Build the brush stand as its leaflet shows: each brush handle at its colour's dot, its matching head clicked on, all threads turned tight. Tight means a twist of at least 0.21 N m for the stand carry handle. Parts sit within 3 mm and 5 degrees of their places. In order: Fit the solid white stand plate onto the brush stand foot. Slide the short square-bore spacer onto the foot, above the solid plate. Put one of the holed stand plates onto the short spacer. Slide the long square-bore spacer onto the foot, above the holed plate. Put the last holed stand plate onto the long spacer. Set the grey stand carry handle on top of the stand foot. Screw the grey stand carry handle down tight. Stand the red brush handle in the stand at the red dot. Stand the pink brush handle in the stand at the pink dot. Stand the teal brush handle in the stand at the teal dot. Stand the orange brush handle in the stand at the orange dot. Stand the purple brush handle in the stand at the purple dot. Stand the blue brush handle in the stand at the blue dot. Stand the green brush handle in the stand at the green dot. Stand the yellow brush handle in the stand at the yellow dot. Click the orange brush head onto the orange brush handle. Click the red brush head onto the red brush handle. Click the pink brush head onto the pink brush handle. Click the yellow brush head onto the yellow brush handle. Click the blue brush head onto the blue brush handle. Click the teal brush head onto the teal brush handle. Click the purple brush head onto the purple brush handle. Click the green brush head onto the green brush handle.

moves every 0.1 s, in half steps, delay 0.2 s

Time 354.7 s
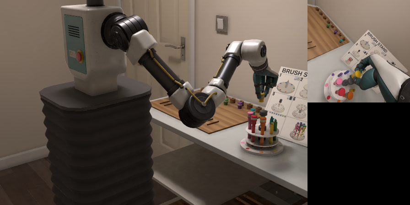C520 R603626606502600502566497575015t517531624i523560625m507561625r490543556l478542550e532615541

B500491493
B500495497
hold
hold
hold
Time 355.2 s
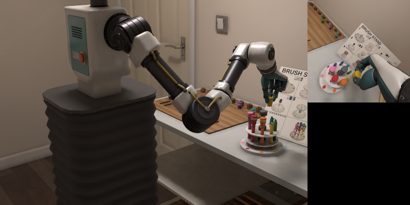C520 R606626597502600502568497573015t517531624i523560625m507561625r490543556l478542550e533616536

hold
hold
R510508496503496500500
R520522494506492503500t502526490i498485494
R517538497
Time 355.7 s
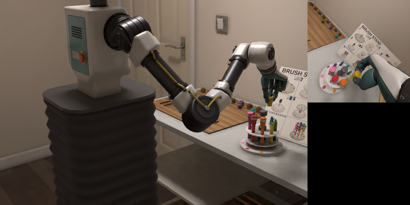C520 R606626597503600503568496573015t517531624i523560625m507561625r490543556l478542550e533615535

R508546500503496500500
R500540500
R497526500
R496514501
hold
